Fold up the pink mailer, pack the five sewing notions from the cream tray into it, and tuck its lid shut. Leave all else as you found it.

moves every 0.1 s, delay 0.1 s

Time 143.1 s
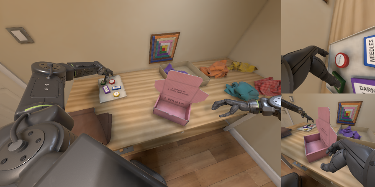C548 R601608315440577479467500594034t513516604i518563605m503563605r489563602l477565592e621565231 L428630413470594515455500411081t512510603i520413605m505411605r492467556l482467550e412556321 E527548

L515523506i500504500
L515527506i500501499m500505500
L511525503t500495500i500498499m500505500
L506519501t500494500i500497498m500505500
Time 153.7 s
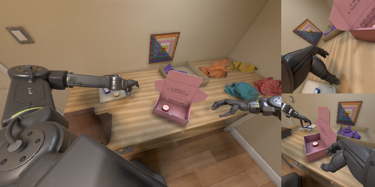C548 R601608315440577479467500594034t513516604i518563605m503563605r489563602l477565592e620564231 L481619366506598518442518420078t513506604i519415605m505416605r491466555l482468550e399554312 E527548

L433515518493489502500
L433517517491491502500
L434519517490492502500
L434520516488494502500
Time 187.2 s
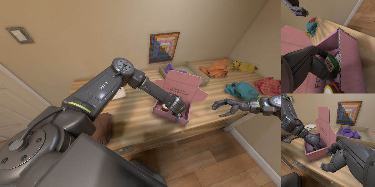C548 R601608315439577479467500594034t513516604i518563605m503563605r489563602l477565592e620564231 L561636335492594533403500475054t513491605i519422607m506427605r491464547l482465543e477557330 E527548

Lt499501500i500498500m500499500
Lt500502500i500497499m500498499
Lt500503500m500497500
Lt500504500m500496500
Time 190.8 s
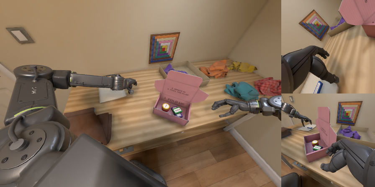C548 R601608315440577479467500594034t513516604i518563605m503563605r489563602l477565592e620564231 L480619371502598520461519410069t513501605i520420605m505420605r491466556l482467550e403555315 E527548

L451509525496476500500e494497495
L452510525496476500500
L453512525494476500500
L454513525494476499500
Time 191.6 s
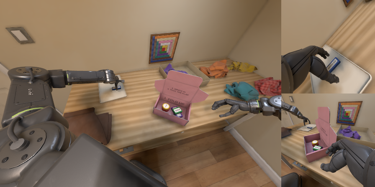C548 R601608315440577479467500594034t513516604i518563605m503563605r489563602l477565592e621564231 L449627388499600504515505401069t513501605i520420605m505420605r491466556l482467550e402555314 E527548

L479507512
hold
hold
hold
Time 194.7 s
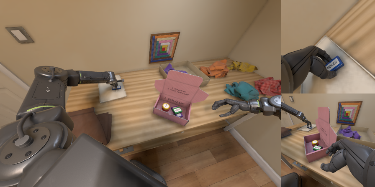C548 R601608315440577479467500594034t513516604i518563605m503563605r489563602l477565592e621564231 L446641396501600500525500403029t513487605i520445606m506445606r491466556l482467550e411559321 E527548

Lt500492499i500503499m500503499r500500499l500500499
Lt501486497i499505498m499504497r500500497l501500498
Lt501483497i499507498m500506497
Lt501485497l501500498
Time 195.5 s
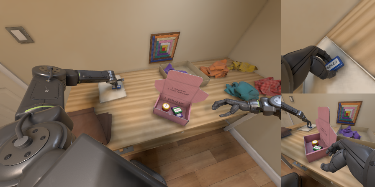C548 R601608315440577479467500594034t513516604i518563605m503563605r489563602l477565592e621564231 L447636396501600500525500403027t513485605i520446606m506445605r492467551l483467547e409557319 E527548

L536459477500506500500t501484497r500500498l500500498
L543467473500509501500
L544475472501512501500e503490503
L542481472502514501500t502484497r500499498l500499499e504493503
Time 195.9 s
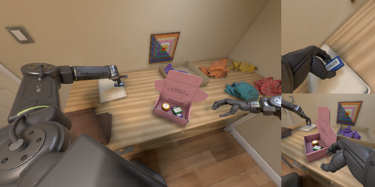C548 R601608315440577479467500594034t513516604i518563605m503563605r489563602l477565592e620564231 L459624388500600501516501401027t513486605i520446606m506445605r492467550l482467545e407554319 E527548

L540485473503517501500e502493502
L538487474504520501500
L536489475505522501500
L534490476505523501500m499507498r500499499l500499499
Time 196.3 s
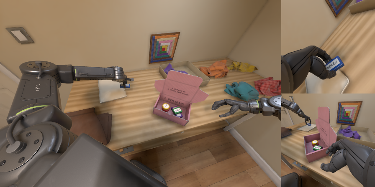C548 R601608315440577479467500594034t513516604i518563605m503563605r489563602l477565592e620564231 L472620380499600505495505400027t513486605i520446606m506445605r492466548l482466544e408553319 E527548

L532491477506523501500
L530492477506523501500
L530493478507523500500
L530494478506523499500
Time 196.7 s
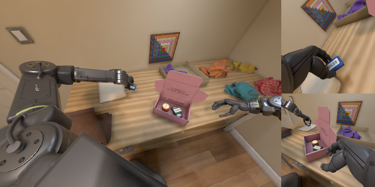C548 R601608315440577479467500594034t513516604i518563605m503563605r489563602l477565592e620564231 L483617373500599513469512406027t513486605i520446606m505445605r492465547l482465543e407553319 E527548

L531495478506523499500
L533495478506523499500
L536496477505523499500e509499507
L539497476504523498500e514497510
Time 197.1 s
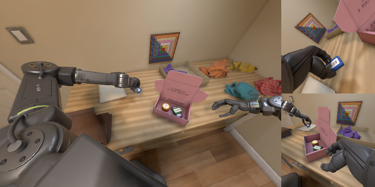C548 R601608315440577479467500594034t513516604i518563605m503563605r489563602l477565592e620564231 L494616366505598519445519419027t513486605i520446606m505445605r492465547l482465543e409554320 E527548

L542498475502522498500
L546498475501520499500
L551498474499519500500
L556499474498518500500
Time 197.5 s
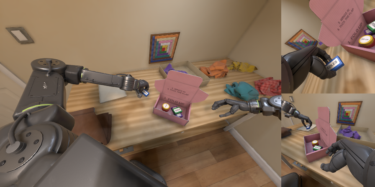C548 R601608315440577479467500594034t513516604i518563605m503563605r489563602l477565592e620564231 L509615358510598519427521435027t513486605i520446606m505445605r492465547l482465543e416553325 E527548

L560500473496518501500e548495522
L562501473495517501500e554492521
Re499499501 L563500473494515502500e560490518
Re499500501 L563501473493514503500e564490515
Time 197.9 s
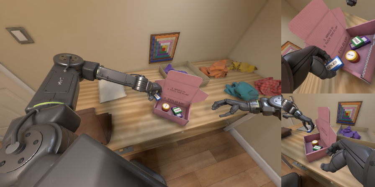C548 R601608315440577479467500594034t513516604i518563605m503563605r489563602l477565592e620564231 L530616349512599512415516449027t513486605i520446606m505446605r492465547l482465543e433551332 E527548

L562501474494511504500e567491510
L560502475494508505500
L557510476495505506500
L554520478496503507500
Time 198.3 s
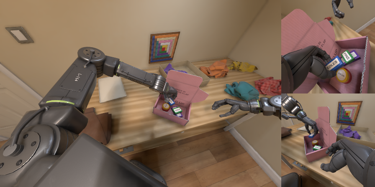C548 R601607315440577479467500594034t513516604i518563605m503563605r489563602l477565592e620564231 L550616340507600503410507458027t513486605i520446606m505446605r492465547l482465543e455548334 E527548

L544530482497501506500
L529534488498500504500
L514532494499500502500e526519494
L504527498
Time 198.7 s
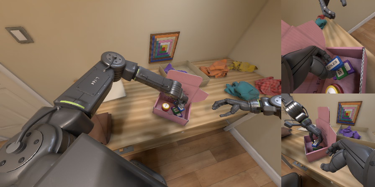C548 R601608315439577479467500594034t513516604i518563605m503563605r489563602l477565592e620564231 L562627336500600500409500459027t513486605i520446606m505446605r492465547l482465543e471554332 E527548

L499519500
L498511499
hold
hold
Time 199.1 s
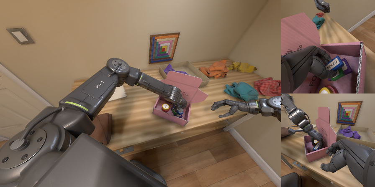C548 R601609315439577479467500594034t513516604i518563605m503563605r489563602l477565592e620564231 L563633336500600500409500459027t513486605i520446606m505446605r492465547l482465543e472558332 E527548

hold
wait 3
L497499500
hold
hold
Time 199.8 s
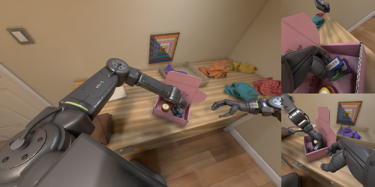C548 R601609315439577479467500594034t513516604i518563605m503563605r489563602l477565592e620564231 L562633336500600500409500459027t513486605i520446606m505446605r492465547l482465543e472558332 E527548

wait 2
Lt501492499i499505499m500504499
Lt499500500i500501500m500501500
Lt500501500i500499500m500499500
Lt500501500i500498500m500498500
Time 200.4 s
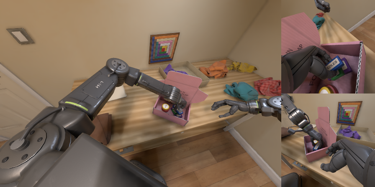C548 R601609315439577479467500594034t513516604i518563605m503563605r489563602l477565592e620564231 L562633336500600500409500459029t513487605i520446606m505445606r492465547l482465543e472558332 E527548

Lt500501500i500497500m500497500
Lt500502500i500497500m500497500
Lt500505500i500490500m500491500r500501503l500500501
Lt500502500l501502504
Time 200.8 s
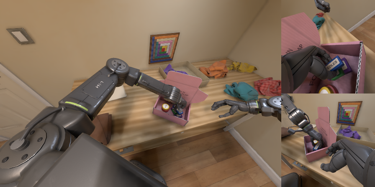C548 R601609315439577479467500594034t513516604i518563605m503563605r489563602l477565592e620564231 L562633336500600500409500459034t513489605i520442606m505442606r492465547l482465543e472558332 E527548

Lt500499499i500494499m500494499l500501503
Lt500496499r500500505
Lt500497500l500500501
Ll500500501
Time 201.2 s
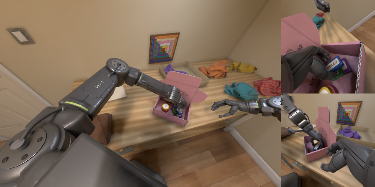C548 R601609315439577479467500594034t513516604i518563605m503563605r489563602l477565592e620564231 L562633336500600500409500459041t513488604i520435605m505434605r492466552l482466546e472558332 E527548

L499497500r500500502l500500501
L499492499l500500501
L498483500l500500501
L496472500500499500500l501501503
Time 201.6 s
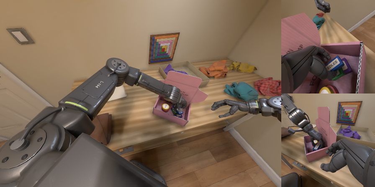C548 R601609315439577479467500594034t513516604i518563605m503563605r489563602l477565592e620564231 L562632336500600500409500459040t513487605i520435605m505434605r492466555l482467548e471557332 E527548

L490464502500495498500
L480463503499489497500
L471464506499484494500e465485506
L465467507499481493500e460489505
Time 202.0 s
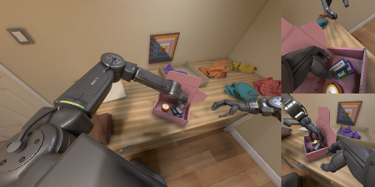C548 R601609315439577479467500594034t513516604i518563605m503563605r489563602l477565592e620564231 L559621337503600500412502452040t513487605i520435605m505434605r492466555l482467550e464551334 E527548

L466467507499479492500e461490503
L469466507499479491500e465491501
L476461506500479490500
L482455506501480489500
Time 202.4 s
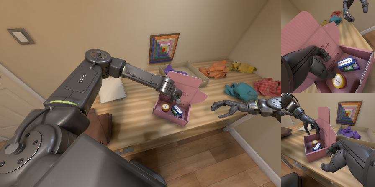C548 R601609315439577479467500594034t513516604i518563605m503563605r489563602l477565592e620565231 L549610339512599500426510433040t513487605i520435605m505434605r492466555l482467550e452548334 E527548

L487450505501481488500
L490446506502482486500
L493443507500484486500e487483497
L497441509498487487500e488480497
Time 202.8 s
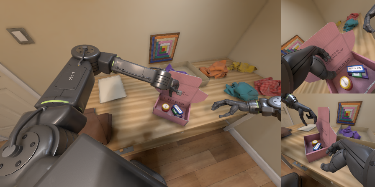C548 R601609315439577479467500594034t513516604i518563605m503563605r489563602l477565592e620564231 L545593342526596506445520419040t513487605i520435605m505434605r492466555l482467550e445544334 E527548

L502441513496491488500e494478496
L507443519495493490500
L513455527495496492500
L518473534496499496500
